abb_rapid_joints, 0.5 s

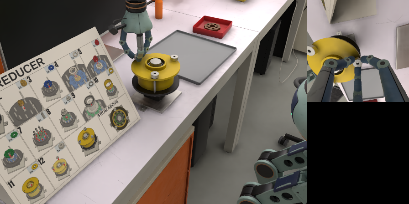R joints -18 36 85 -4 50 64, 523 178 140, 0 0 -100, 73 -69 0, 18, tips 0 -17 146, 15 8 146, -16 9 146. Torso joints 253. Base. Camera -3 918 657, 42 -67 -61, -85 -53 0
MoveAbsJ [-18.2,36.4,85.2,-3.7,49.7,63.8], vmax, fine, tool0;
g_MoveTo 18.2;
Set_thumb [0.0,-16.9,146.0];
Set_index [14.7,7.7,146.1];
Set_middle [-15.5,8.6,145.9];
Set_torso [253.3];
Set_base [0.0,0.0,0.0];

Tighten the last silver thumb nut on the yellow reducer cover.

MoveAbsJ [-18.1,36.4,85.2,-3.7,49.9,128.6], vmax, fine, tool0;
g_MoveTo 3.1;
Set_thumb [0.0,-6.0,140.8];
Set_index [-2.6,2.1,137.1];
Set_middle [-0.2,-1.1,137.1];
Set_base [-0.1,0.0,0.0];
